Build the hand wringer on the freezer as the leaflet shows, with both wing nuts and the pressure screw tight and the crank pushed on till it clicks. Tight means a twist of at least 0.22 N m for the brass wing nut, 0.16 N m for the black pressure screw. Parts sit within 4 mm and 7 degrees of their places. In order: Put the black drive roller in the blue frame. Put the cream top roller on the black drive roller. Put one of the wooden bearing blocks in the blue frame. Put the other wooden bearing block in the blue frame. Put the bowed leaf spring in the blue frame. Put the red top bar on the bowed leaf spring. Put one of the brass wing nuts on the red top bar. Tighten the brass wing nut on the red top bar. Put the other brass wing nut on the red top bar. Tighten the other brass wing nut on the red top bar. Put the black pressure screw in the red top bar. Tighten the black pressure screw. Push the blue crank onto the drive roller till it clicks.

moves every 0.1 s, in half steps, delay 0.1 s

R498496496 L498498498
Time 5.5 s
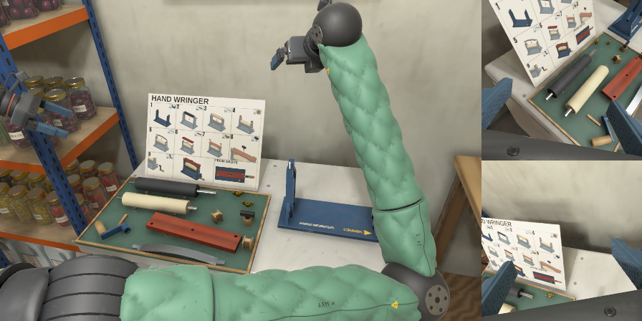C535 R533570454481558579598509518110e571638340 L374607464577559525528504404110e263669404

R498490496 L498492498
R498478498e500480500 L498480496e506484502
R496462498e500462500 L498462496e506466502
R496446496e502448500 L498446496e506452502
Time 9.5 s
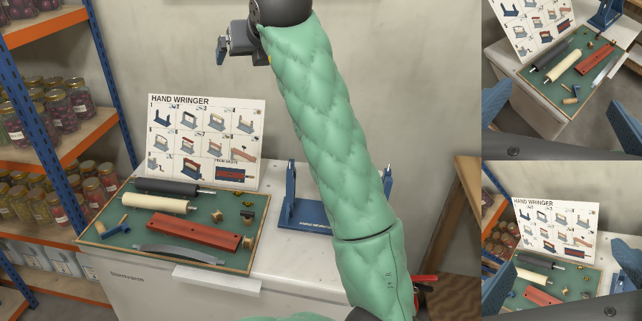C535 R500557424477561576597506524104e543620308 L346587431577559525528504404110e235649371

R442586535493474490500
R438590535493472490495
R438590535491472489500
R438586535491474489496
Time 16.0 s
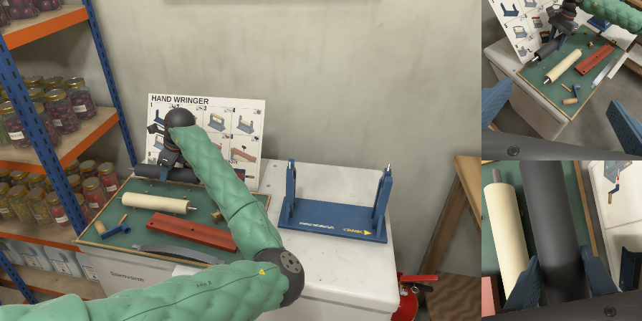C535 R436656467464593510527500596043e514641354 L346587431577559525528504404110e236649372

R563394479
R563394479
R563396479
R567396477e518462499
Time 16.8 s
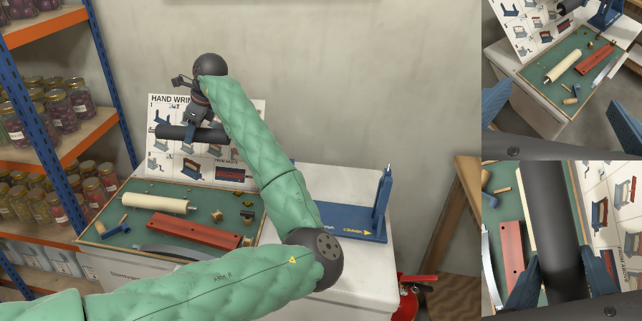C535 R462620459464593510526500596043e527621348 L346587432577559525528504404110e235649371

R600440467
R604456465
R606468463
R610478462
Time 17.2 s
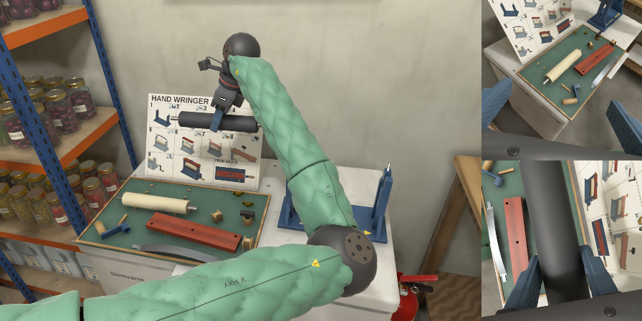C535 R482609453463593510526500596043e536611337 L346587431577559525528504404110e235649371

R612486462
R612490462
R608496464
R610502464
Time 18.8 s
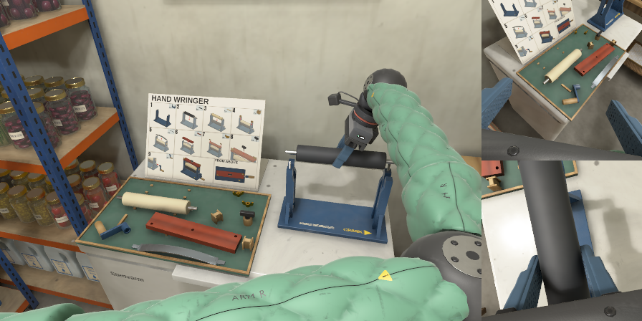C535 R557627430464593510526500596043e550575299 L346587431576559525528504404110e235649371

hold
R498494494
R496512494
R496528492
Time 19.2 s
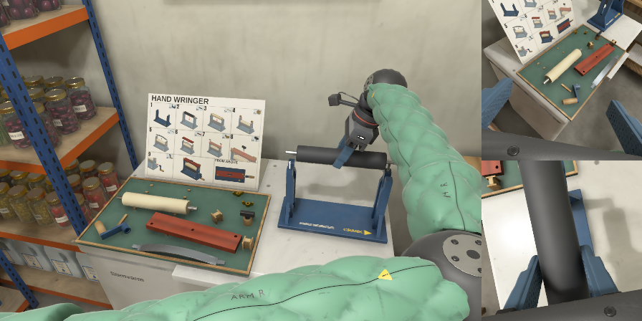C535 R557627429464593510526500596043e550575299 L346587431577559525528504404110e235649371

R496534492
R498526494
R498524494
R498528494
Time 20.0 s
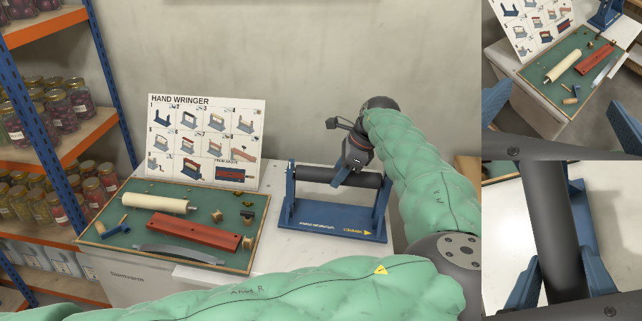C535 R557646429464593510526500596043e550577300 L346587431577559525528504404110e235649371

R498558494
R498552496
R498538496
R498530496500500500513
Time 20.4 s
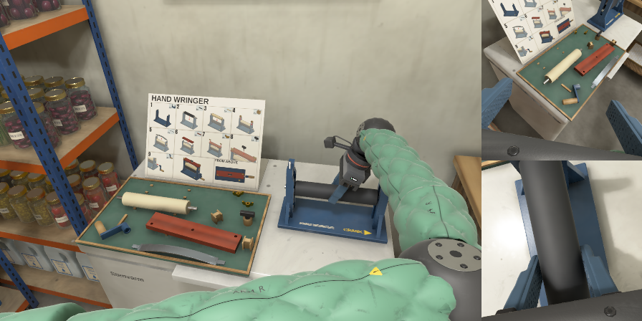C535 R557660429464593510526500596043e550582302 L346587431576559525528504404110e235649371

R498512496
hold
hold
hold
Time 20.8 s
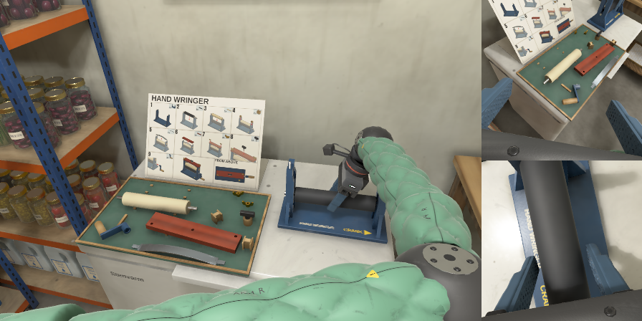C535 R557662429464593510527500596056e550583302 L346587431577559525528504404110e235649371

hold
R498474496
R498448496
R498420496
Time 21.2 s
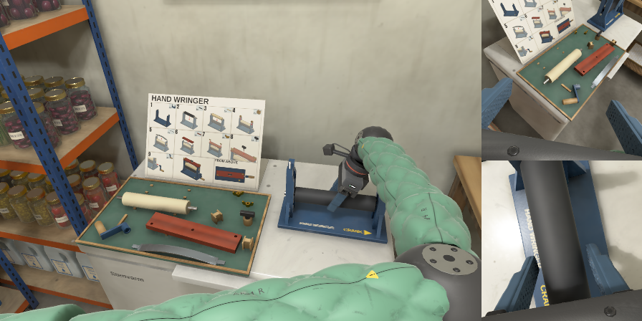C535 R557662429463593509527501596056e550583302 L346587432576559525528504404110e235649371

R496404496
R496392496
R490392497
R464404500
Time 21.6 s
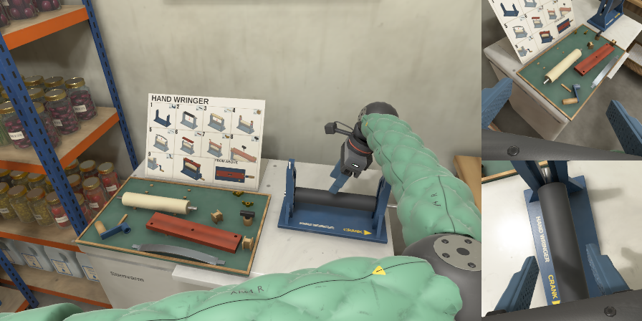C535 R557641429464593510527500596056e550575299 L346587431577559525528504404110e235649371

R436414505502500502500
R413428508
R403434509502500504500
R397440511
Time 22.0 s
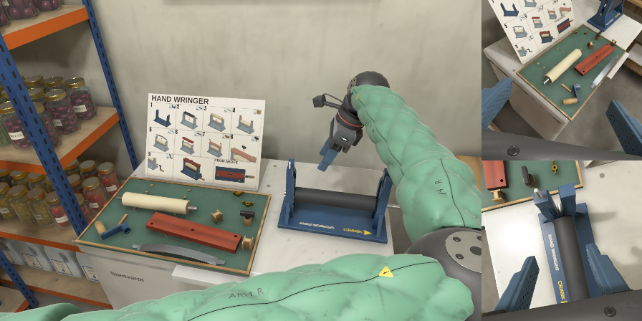C535 R543625431463592510527500596056e550573298 L346587431577559525528504404110e235649371

R395446511500500504503
R393458512502500504500
R389472512502500504500
R383488512502500504500
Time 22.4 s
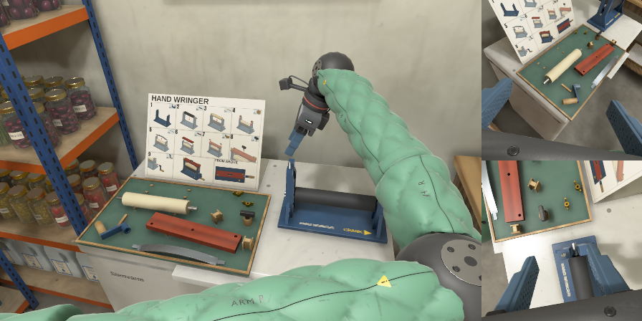C535 R522615434461591511527500596059e550581303 L346587431577559525528504404110e235649371

R383504512502500504500
R387524512502500504500
R391538512502500504500
R397552511500500504500
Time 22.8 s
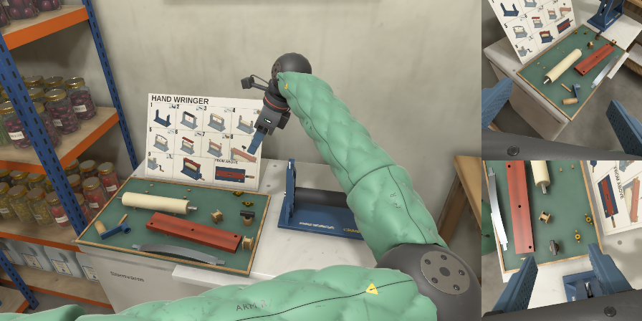C535 R501617437459591512527500596059e549590308 L346587431577559525528504404110e235649371

R399558511500500504500
R403560511502500504500
R403558511502500504500
R401560509502500504500
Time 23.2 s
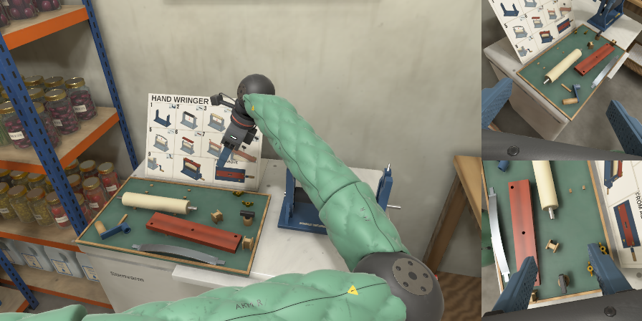C535 R478631441457589512527500596059e544606318 L346587432576559525528504404110e235649371

R401562511502500504503
R403560511
R403560511502500502500
R405558511502500502500
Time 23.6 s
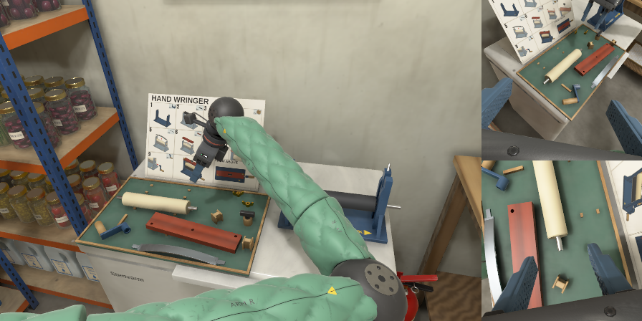C535 R458644443455588512527500596059e538620326 L346587431576559525528504404110e235649371

R403560511502500504500
R407556509
R415552510502500502500
R434540507
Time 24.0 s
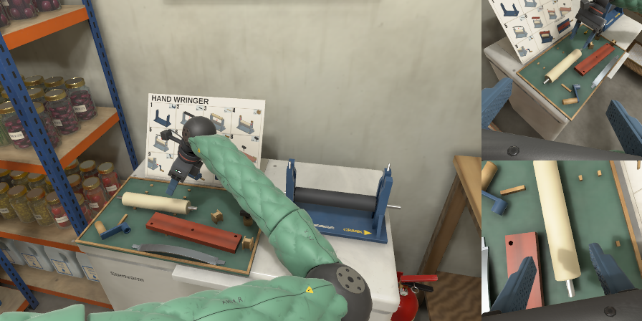C535 R441655446453587513527500596062e532629332 L346587431576559525528504404110e235649371

R454526504502500502500
R476512501
R490502497
R498496498500500500500
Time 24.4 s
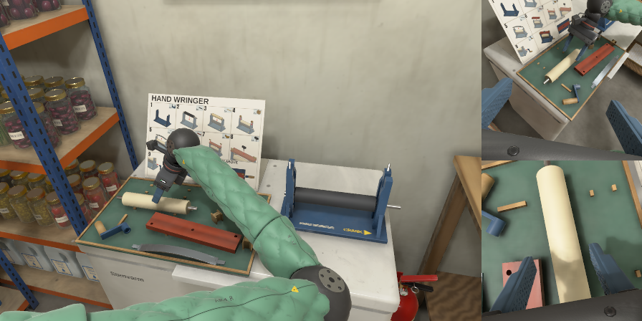C535 R431662447452587514527500596062e527636336 L346587431577559525528504404110e236649371

hold
R498498500
R490514503
R480532505
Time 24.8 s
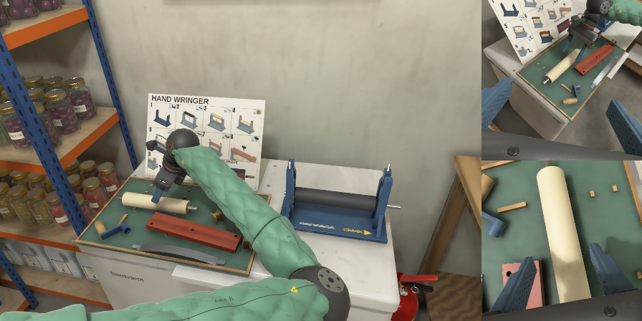C535 R431662447452587513527500596062e527636337 L346587431577559525528504404110e236649371

R474546507
R472548507
R474542507
R478534503500500500500
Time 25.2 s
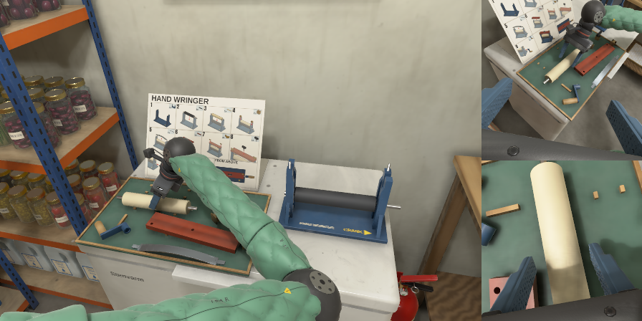C535 R426671449452587513527500596062e523641338 L346587431577559525528504404110e236649371

R486518501
hold
R500496498
R500498496500500500460
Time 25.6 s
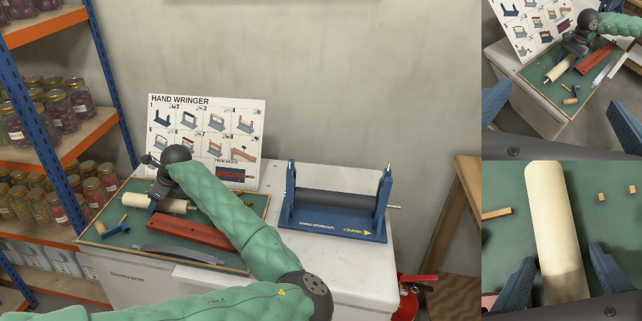C535 R424676450452587513527500596062e521644339 L346587431577559525528504404110e236649371

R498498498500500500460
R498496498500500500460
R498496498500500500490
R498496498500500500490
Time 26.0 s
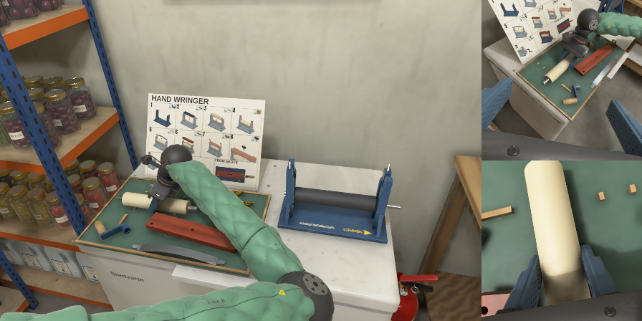C535 R424676450452587513526500596043e521644339 L346587431577559525528504404110e236649371

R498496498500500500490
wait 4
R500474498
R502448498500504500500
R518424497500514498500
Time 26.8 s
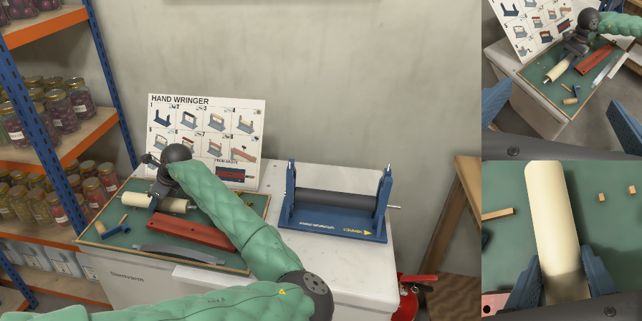C535 R424672450452587513527501596044e522643340 L346587432576559525528504404110e236649371

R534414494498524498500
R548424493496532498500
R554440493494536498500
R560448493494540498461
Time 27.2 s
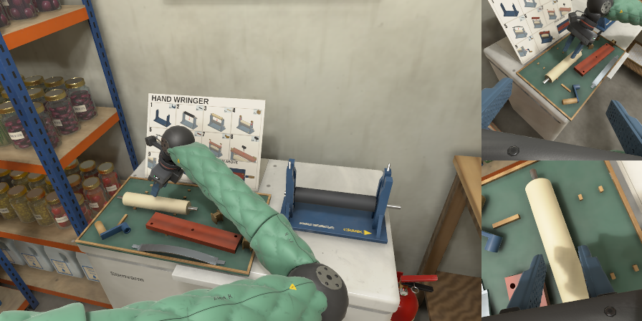C535 R431659449456588519544502590033e526636338 L346587431577559525528504404110e236649371

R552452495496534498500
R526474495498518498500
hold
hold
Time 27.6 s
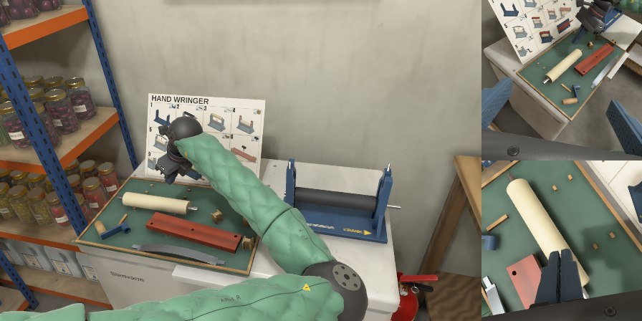C535 R440652449461589525560503580000e532629333 L346587431577559525528504404110e235649371

R492504498502492500512
R486512495502484500533
R478522495504476502500
R474526495504470502540
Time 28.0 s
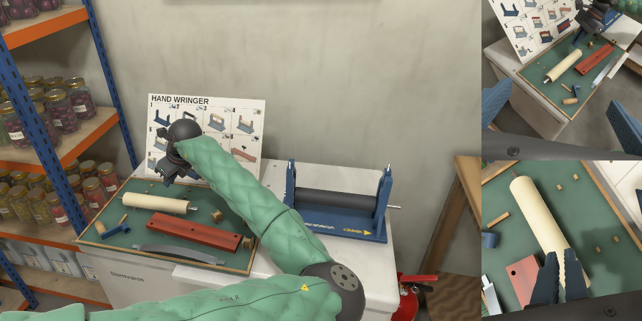C535 R438655448458588523552503586030e531631334 L346587431577559525528504404110e236649371

R472528495504466502523
R472526495504468502515
R478522495504474502500
R484514495504482500500
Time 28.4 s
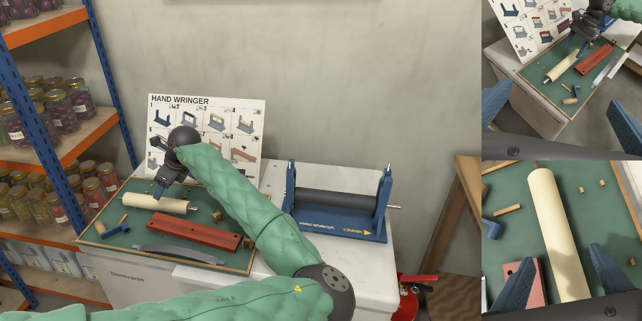C535 R433661448453587515532501595063e528635336 L346587432577559525528504404110e236649371

R492506496502490500500
hold
R498496498
hold
R498496498
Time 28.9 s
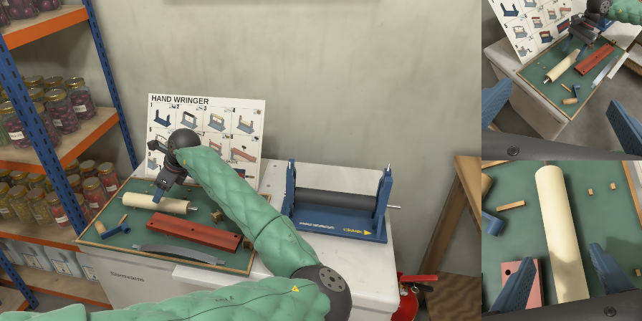C535 R432662448452587513527500596063e527636337 L346587431577559525528504404110e236649371

hold
R494506500
R484524501
R474542505
R472548507
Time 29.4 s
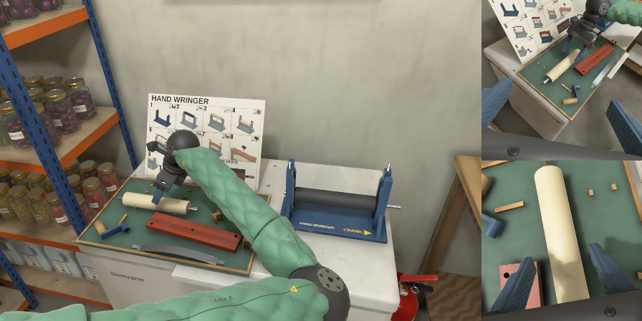C535 R430666448452587513527500596063e525638337 L346587431577559525528504404110e236649371

R472546507
R476538503
R482526499
hold
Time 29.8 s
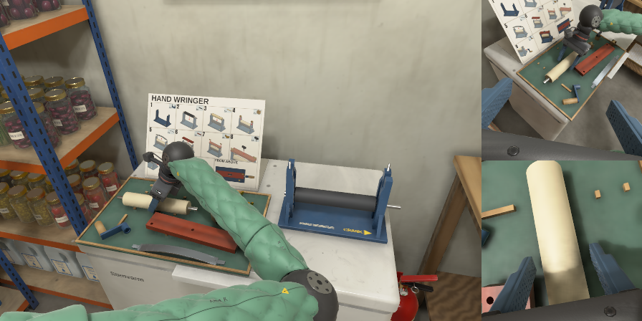C535 R425675450452587513527500596063e522643339 L346587432577559525528504404110e236649371

R496498500
hold
R498498498502500500460
R500496498502500500460
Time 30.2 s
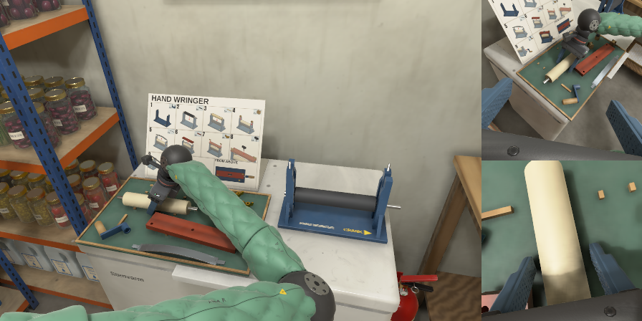C535 R424676450452587513527500596063e522644339 L346587431577559525528504404110e236649371

R500496498500500500460
R498496498500500500460
R498496498500500500490
R498496498500500500490
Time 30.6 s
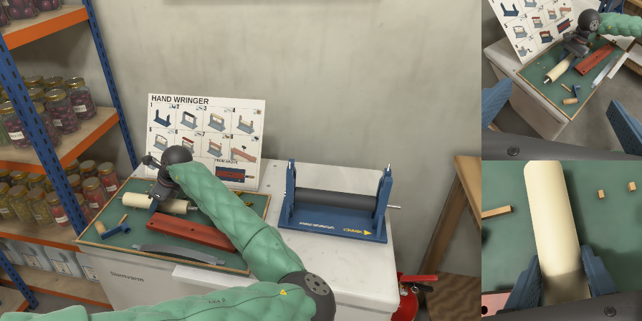C535 R424676450452587514527500596043e522643339 L346587431577559525528504404110e236649371

R498496498500500500490
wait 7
R498496500
hold
hold
R500472498
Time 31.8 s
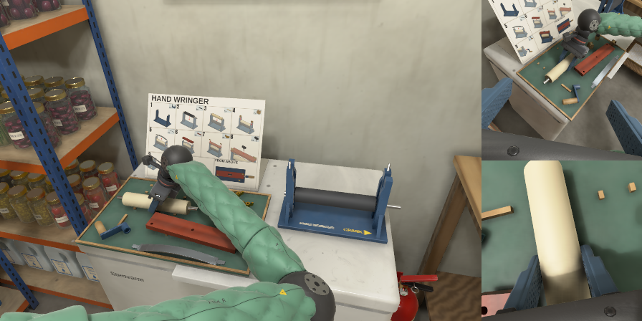C535 R424676450451586513527500596043e522644339 L346587431577559525528504404110e236649371

R502448498500504498500
R518424497500514498500
R534416494498524498500
R550418493496532498500
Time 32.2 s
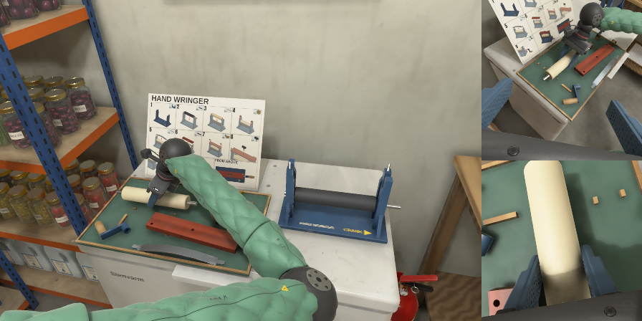C535 R426667450454587516534500594043e525638338 L346587432577559525528504404110e236649371

R557430491494536498500
R559442491494538498500
R558442493496540498500
R558442493496540498500
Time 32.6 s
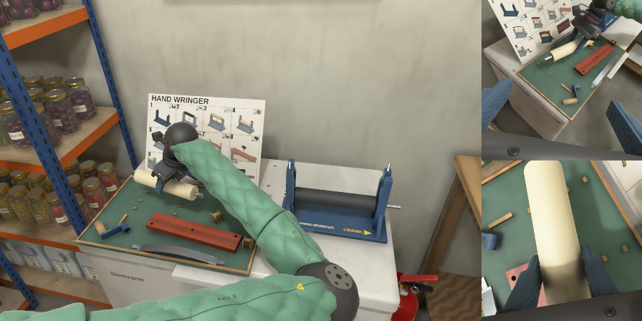C535 R437655449460588523554503584043e530631334 L346587431577559525528504404110e236649371

R559442491494538498500
R561440491494538496500
R561440491496540496500
R561440491496540498500
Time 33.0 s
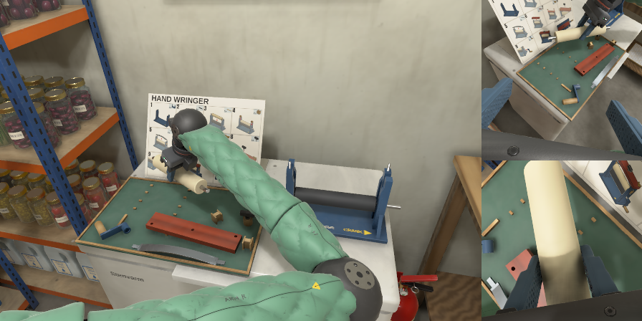C535 R451643448471590531578504562043e538619328 L346587431577559525528504404110e235649371

R561440489496538498500
R561440489494538496500
R559440489494540496500
R559440491496540498500
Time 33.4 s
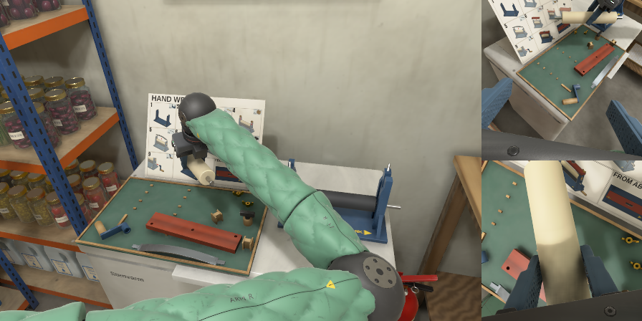C535 R464632446482592534593504538043e541610324 L346587431577559525528504404110e235649371

R559442489496538498500
R561444487496538496500
R559446489496540496500
R561450489496540498500
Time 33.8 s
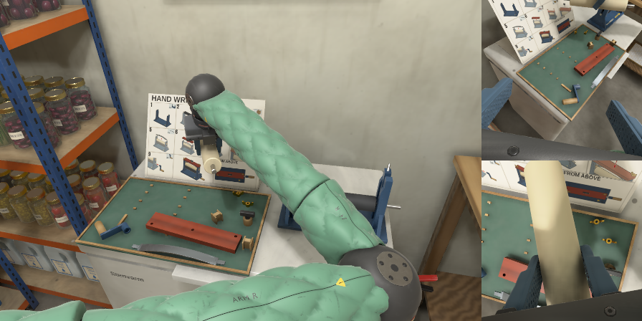C535 R476622444494594535599503510043e544604321 L346587431577559525528504404110e235649371

R559456489498538498500
R561458487498540496500
R561462487498540496500
R559466487500540496500
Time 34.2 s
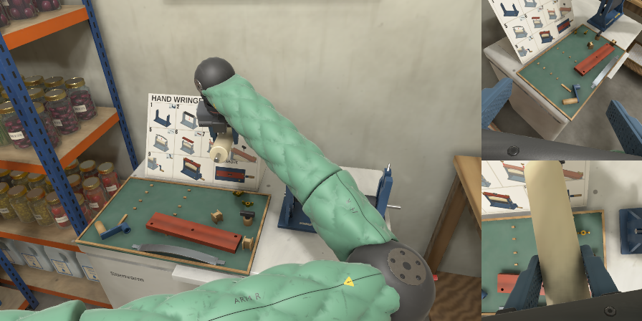C535 R489614442505594533598501481043e545599318 L346587431577559525528504404110e235649371

R561470487500540496500
R559474487500540498500
R561476487500540498500
R559478487502540496500
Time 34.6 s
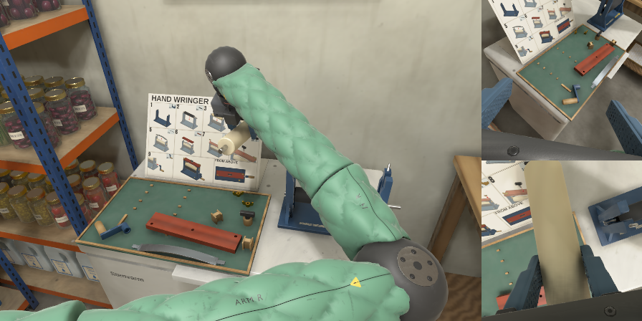C535 R502610440516594529589499454043e546595315 L346587431577559525528504404110e235649371

R559480485502538496500
R559484485502540496500
R557486485502540496500
R557490485502538494500
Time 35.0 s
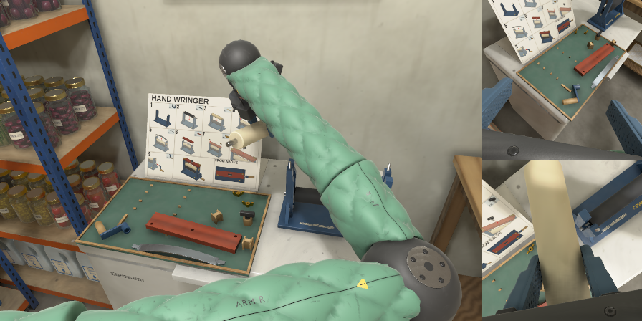C535 R515607438526593524572498430043e547591312 L346587431577559525528504404110e235649371

R559490487502538494500
R559492485502540496500
R559492485502540496500
R557492485504540496500
